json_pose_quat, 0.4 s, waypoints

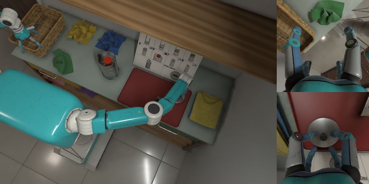R 478 -633 56, 0 -1 -100, 71 70 -1, 53, tips 0 -33 123, 34 0 123, 0 33 123, -33 0 123. L 339 298 275, -1 0 -100, 0 -100 0, 126, tips 0 73 123, 73 0 123, 0 -73 123, -73 0 123. Base. Camera -44 -583 1330, 31 14 -94, 40 -92 0
{"right": {"position": [0.478, -0.633, 0.056], "rotation": [0.001, 0.384, 0.923, -0.007], "gripper": 0.053, "thumb": [0.000, -0.033, 0.123], "index": [0.034, 0.000, 0.123], "middle": [0.000, 0.033, 0.123], "ring": [-0.033, 0.000, 0.123]}, "left": {"position": [0.339, 0.298, 0.275], "rotation": [0.002, 1.000, 0.002, -0.003], "gripper": 0.126, "thumb": [0.000, 0.073, 0.123], "index": [0.073, 0.000, 0.123], "middle": [0.000, -0.073, 0.123], "ring": [-0.073, 0.000, 0.123]}, "base": [0.000, 0.000, 0.000]}

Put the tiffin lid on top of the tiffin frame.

{"right": {"position": [0.479, -0.633, 0.032], "gripper": 0.040, "thumb": [0.000, -0.026, 0.123], "index": [0.027, 0.000, 0.123], "middle": [0.000, 0.026, 0.123], "ring": [-0.026, 0.000, 0.123]}, "left": {"position": [0.338, 0.298, 0.275]}}
